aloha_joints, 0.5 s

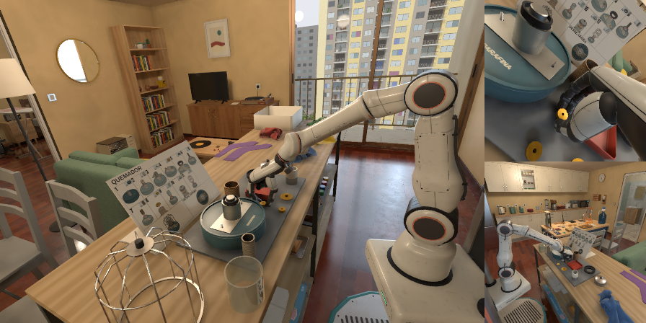R joints 29 4 119 24 29 -55, 570 -203 853, 0 -1 -100, 99 -12 0, 19, tips 21 46 176, 34 86 178, 9 85 177, -15 61 80, -31 59 73. Torso joints 367. Camera 455 656 1426, 20 -89 -40, -98 -18 -8
[0.504, 0.073, 2.081, 0.426, 0.507, -0.959, 0.14, 0.021, 0.046, 0.176, 0.034, 0.086, 0.178, 0.009, 0.085, 0.177, -0.015, 0.061, 0.080, -0.031, 0.059, 0.073, 0.367]

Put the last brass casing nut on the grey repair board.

[0.503, 0.066, 2.082, 0.418, 0.511, -0.954, 0.20, 0.021, 0.041, 0.176, 0.034, 0.091, 0.178, 0.009, 0.090, 0.178, -0.015, 0.061, 0.079, -0.031, 0.059, 0.073, 0.367]
